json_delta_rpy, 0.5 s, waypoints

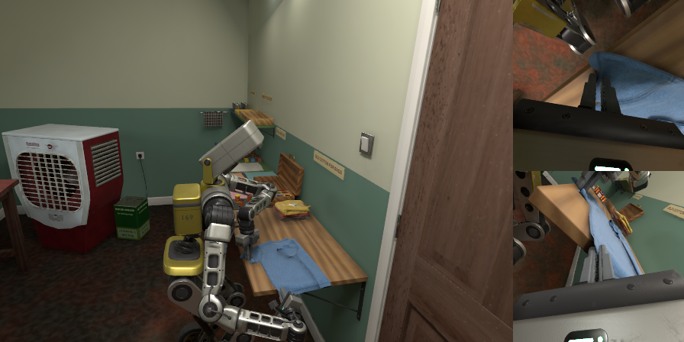R 285 -279 749, 5 100 -5, 45 2 89, 4. L 193 -42 765, 6 -8 -99, 77 64 -1, 9. Base. Camera -29 -1246 1570, 19 93 -31, 98 -19 3

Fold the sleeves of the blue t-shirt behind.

{"right": {"position": {"x": 0.0, "y": 0.0, "z": -0.1}, "grip": 0.06}, "left": {"position": {"x": 4.4, "y": 3.3, "z": -2.7}, "rotation": {"roll": 0.0, "pitch": 0.0, "yaw": -0.1}, "grip": 0.06}}
